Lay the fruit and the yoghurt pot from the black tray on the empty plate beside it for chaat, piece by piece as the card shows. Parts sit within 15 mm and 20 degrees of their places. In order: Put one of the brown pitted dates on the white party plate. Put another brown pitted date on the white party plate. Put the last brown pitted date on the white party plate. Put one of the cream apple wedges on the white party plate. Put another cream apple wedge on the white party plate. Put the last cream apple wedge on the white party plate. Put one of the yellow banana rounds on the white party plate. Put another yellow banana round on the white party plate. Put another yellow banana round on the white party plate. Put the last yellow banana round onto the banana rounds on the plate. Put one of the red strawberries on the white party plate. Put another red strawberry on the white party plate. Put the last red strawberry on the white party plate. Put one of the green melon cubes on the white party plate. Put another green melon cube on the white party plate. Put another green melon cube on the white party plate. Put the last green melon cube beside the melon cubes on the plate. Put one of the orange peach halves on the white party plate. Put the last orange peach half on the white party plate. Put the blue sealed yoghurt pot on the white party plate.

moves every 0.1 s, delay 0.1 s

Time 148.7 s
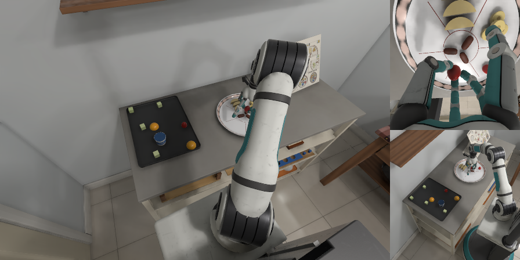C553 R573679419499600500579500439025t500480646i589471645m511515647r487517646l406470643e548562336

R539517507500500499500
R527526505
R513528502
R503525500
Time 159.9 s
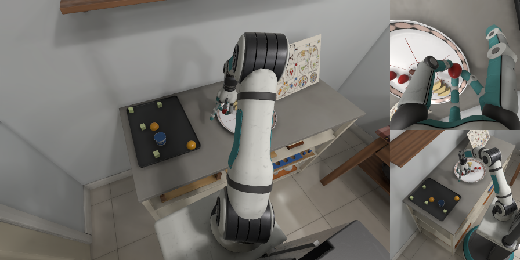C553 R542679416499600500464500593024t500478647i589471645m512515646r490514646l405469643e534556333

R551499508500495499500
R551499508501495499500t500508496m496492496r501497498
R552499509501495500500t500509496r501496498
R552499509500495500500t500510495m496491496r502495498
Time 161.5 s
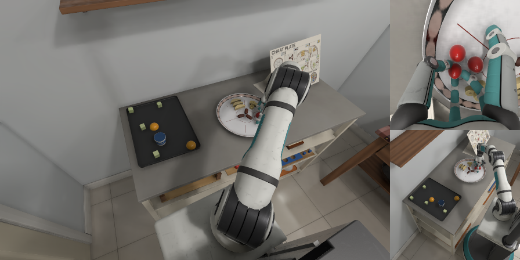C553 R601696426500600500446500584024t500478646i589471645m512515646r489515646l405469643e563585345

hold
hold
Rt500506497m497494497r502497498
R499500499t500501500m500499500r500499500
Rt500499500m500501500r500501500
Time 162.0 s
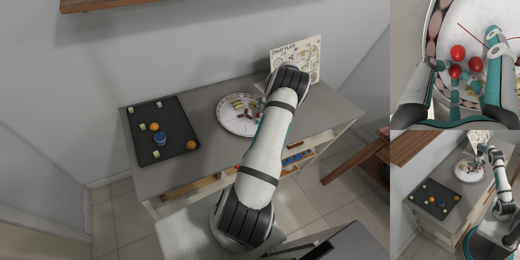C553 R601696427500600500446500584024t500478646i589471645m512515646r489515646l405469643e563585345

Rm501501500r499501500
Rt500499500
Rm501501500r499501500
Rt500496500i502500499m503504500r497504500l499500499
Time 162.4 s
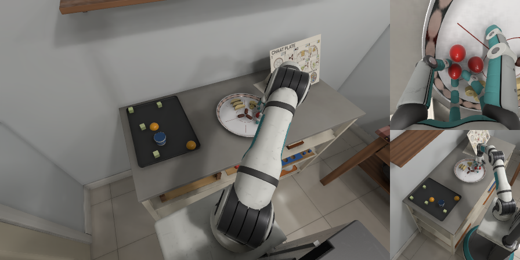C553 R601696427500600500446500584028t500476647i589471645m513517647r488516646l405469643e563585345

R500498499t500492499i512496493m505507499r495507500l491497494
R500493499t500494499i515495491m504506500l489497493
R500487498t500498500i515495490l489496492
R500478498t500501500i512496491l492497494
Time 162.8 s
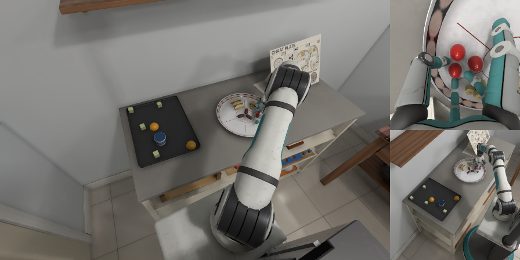C553 R601695427500600500446500584042t500469646i601467639m517523646r484522646l397467637e562584345

R500472499i509497493
R499473499t500501500i506498495r500501500l496499497
R499480499i503499497l495499495
R499490499l496499496
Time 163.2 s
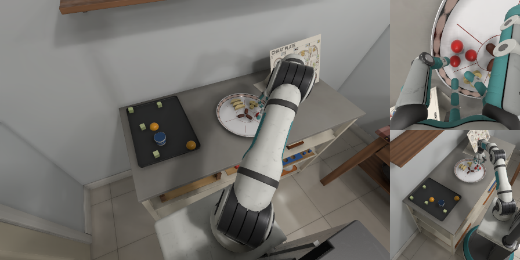C553 R601684427500600500446500584043t500470646i612464630m518524647r483523646l390464632e561579343

R500496499l496499496
Ri503499497l496499496
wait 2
Rl496498496
R499499499
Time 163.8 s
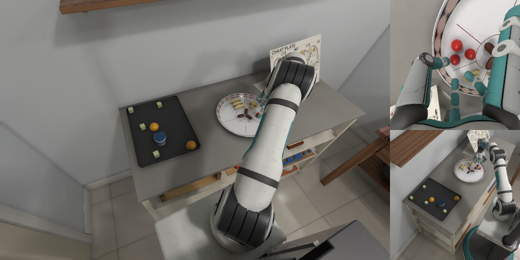C553 R601683426500600500446500584043t500470646i612464630m518524647r483524646l390465632e561578342

R498499498
Rl498499498
R499498499
Rl499500499
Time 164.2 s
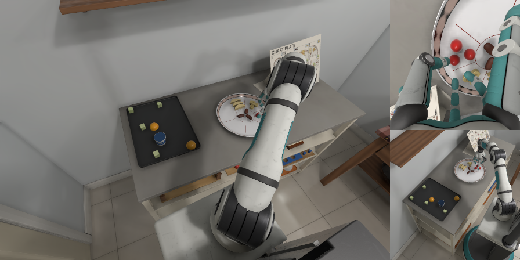C553 R600683426500600500446500584043t500470646i612464630m518524647r483524646l388463630e561578342

hold
Rt500495500i504499496m496495501r503495501l497499497
Ri493502506l508503507
Ri491503508r503495501l510503508
Ri488504510m495494499r505494499l512504510
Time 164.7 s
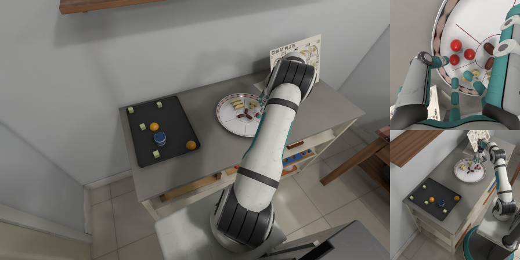C553 R600683426500600500446500584041t500467647i612464630m515521648r485521647l388464630e561578342

Ri488504509r504495499l513504509
Ri487504508l513504508
Ri487504508l513504508
Ri486504507l514504507
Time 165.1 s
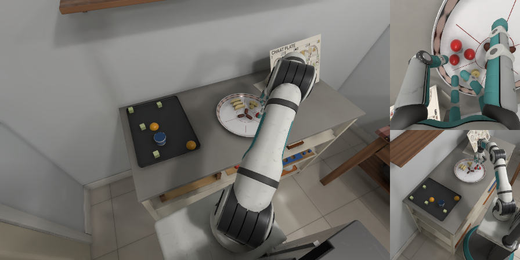C553 R600683426500600500446500584032t500466647i596469643m511516647r489515647l404469642e561578342

Ri486504506l514505506
Ri486505506l514505506
Ri486505505l514505505
Ri486505504l514505504
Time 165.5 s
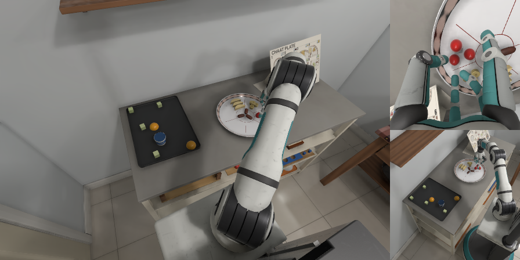C553 R600683426500600500446500584031t500466646i580474651m511515647r489515647l420474650e561578342

Ri485505503l510503502
R497495497500499499500i485505503l506502501
R492489495500497499500i485505502l506502500
R480488490501495500500i485505501l506502500
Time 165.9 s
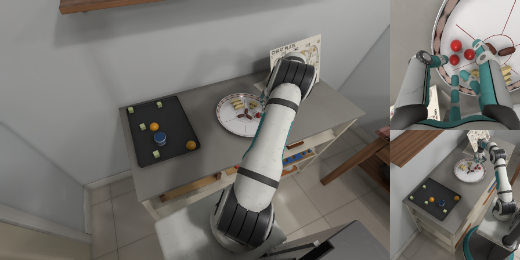C553 R600682426500600500446500584032t500465647i563480655m511515647r489515647l433479654e560577342

R466491483501492500500i485505500l505502500
R456495479500489500500i485505499l506502500
R451498477499488500500i485505499l506502500
R450499476499487500500i485505498
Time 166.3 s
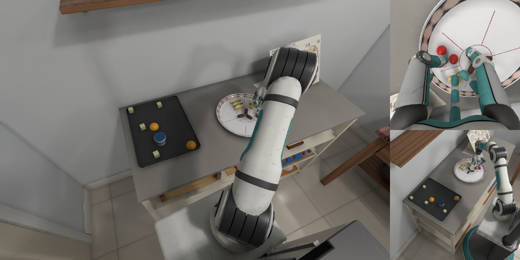C553 R586679420501600501436500577032t500465647i544486656m511515647r489515647l440481654e554565337

R451499476500486500500i486505497l505501499
R451499476500486501500i486505496l504501499
R451499477500486501500i486504496l504501499
R451499477500485500500i486504495l504501499
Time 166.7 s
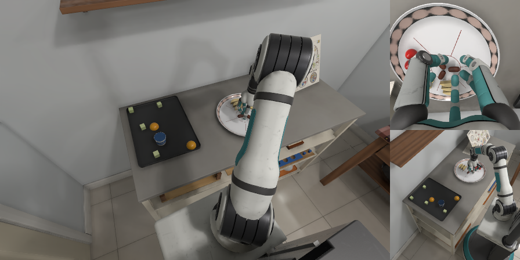C553 R564679410501600501421500562031t500466646i527492653m511515647r489515647l447483653e543555331

R450499476499485500500t500501500i487504494l504501499
R450499476499485501500i487504494l504501499
R451499477500484501500t500499500i487504493l504502499
R452499477500484500500t500499500i488504492l504502498
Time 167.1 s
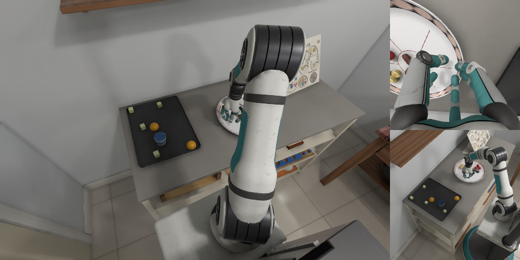C553 R545679401501600500411501545031t500466647i513496648m511515647r489515647l451484652e534548324

R451499477500485500500i488504492l504501498
R451499477500485501500i489504491l504501498
R452499477499484501500i489504491l504501498
R452499477499484501500i490503490l504501498
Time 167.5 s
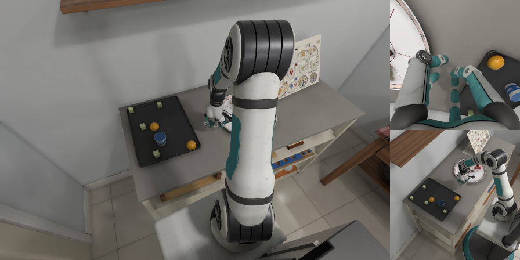C553 R520679390501600501402501519032t500465647i496501637m511515647r489515647l457486650e525544318

R451500477500485501500i490503490l504501498
R451499477500485501500i492503491l504501498
R452499476499485500500i494502492
R452499477500485500500i497501494
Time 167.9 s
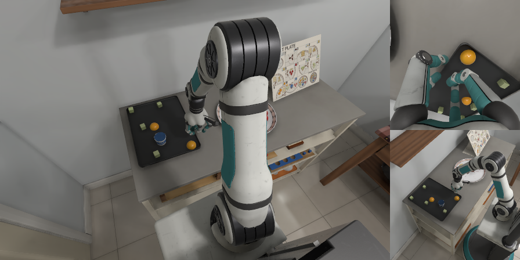C553 R501679381501600501400501498032t500465646i486505627m511515647r489515647l461487648e517542313

R452500477500486501500i498500495
R452500477499486501500i499500495
R451499478499486501500i499500495
R453499478500488501500i499501495
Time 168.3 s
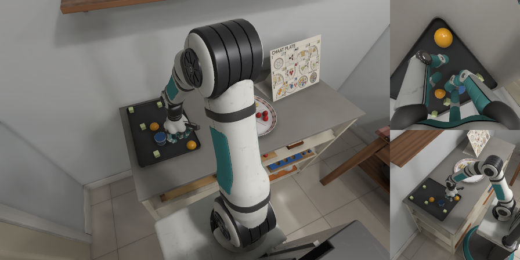C553 R476679370501600500404501472032t500465647i481506618m511515647r489515647l463488647e509541309

R457499479500489501500i499501495
R463500483500491501500i499501495
R471502486499493501500i499500495
R480504490499495501500i499500495
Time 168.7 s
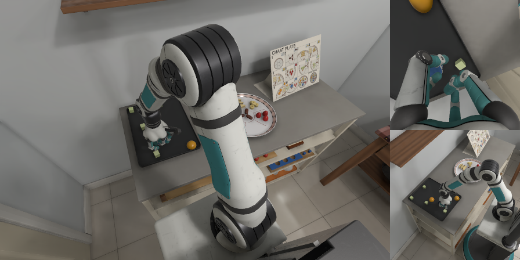C553 R456679361501600501410501456032t500465646i480507612m511515647r489515647l463488647e501542306

R489506495500497501500i499500495
R496505497500498501500i500500495
Ri500500495
Ri500500496
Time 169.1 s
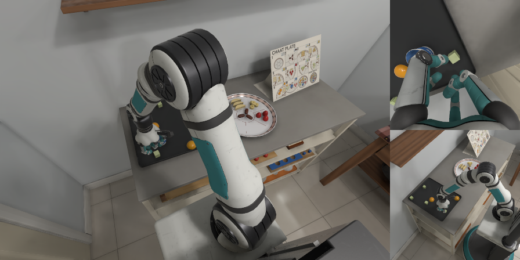C553 R450682358500600500413500451032t500465647i479507606m511515647r489515647l463488647e497544307

Ri500500495
Ri500500495
Ri500500495
Ri501500496
Ri501500496
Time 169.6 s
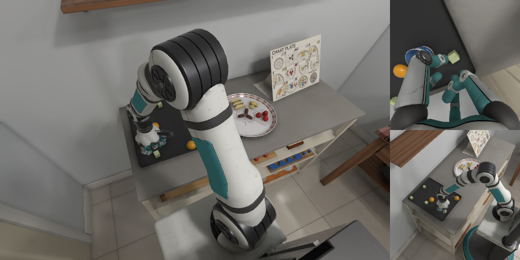C553 R450682358500600500413500451032t500465647i479507597m511515647r489515647l463488647e497544307

Ri501500496
hold
R502500500
R503500500
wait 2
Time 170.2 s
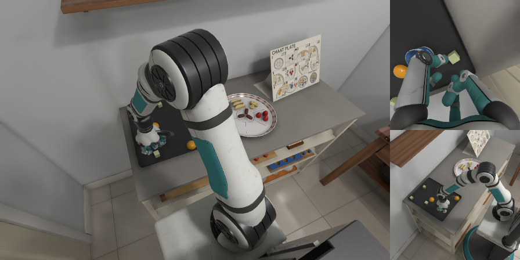C553 R450682358500600500413500451032t500465647i480507593m511515647r489515647l463488647e497544307

R501499500
hold
Rl507503500
Rl506502501
Rl512504496
Rl513504495
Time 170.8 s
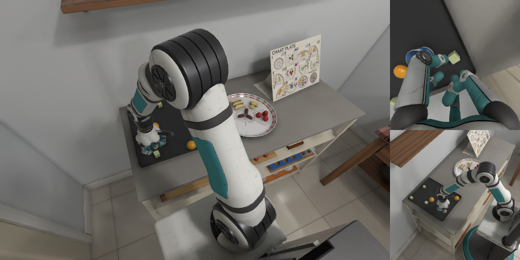C553 R450682358500600500413500451032t500465647i480507593m511515647r489515647l468490647e497544307

Rl512504495
Rl512504494
Rl512504493
Rl511504493
